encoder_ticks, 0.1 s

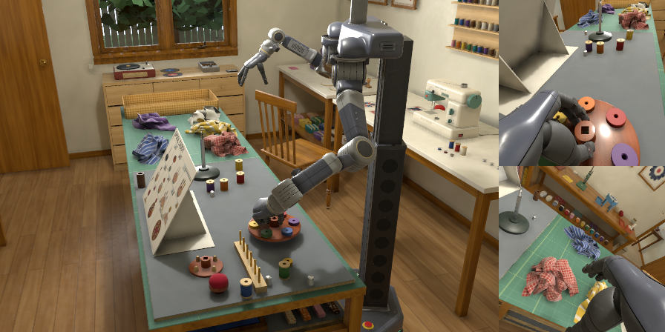R joints 84 68 -63 108 76 -84 -1, 439 -362 318, 0 0 -100, 97 26 0, 96, tips 15 -12 123, 21 106 124, 4 106 125, -13 107 122, -28 104 102. L joints 88 49 -62 48 86 -97 -68, 326 482 71, -25 -43 -87, -86 50 0, 27, tips 15 -25 124, 24 -68 125, 6 -67 125, -10 -40 62, -21 -40 56. Torso joints 726. Base. Camera 300 1837 841, 7 -92 -39, -100 -7 -2
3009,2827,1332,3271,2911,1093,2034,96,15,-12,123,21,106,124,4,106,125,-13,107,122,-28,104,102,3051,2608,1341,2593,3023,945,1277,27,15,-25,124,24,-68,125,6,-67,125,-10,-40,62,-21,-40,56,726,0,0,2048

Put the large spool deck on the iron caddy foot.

3009,2826,1331,3271,2910,1093,2034,96,15,-12,123,21,106,124,4,106,125,-13,107,122,-28,104,102,3054,2581,1319,2739,3030,961,1407,12,17,-45,118,23,-58,122,6,-58,122,-10,-40,59,-21,-40,54,726,0,0,2048
